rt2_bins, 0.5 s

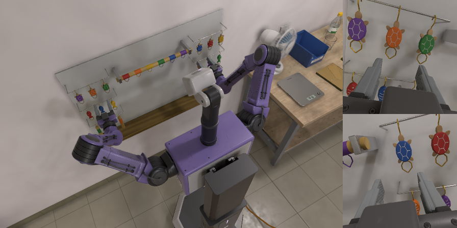R 568 -304 414, 99 4 14, 5 -100 -3, 60. L 578 330 414, 98 -9 16, -10 -99 3, 60. Base. Camera -372 308 1445, 55 -21 -81, -47 -88 -9

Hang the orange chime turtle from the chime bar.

0 129 122 137 125 115 122 92 129 134 137 131 115 137 92 128 128 128
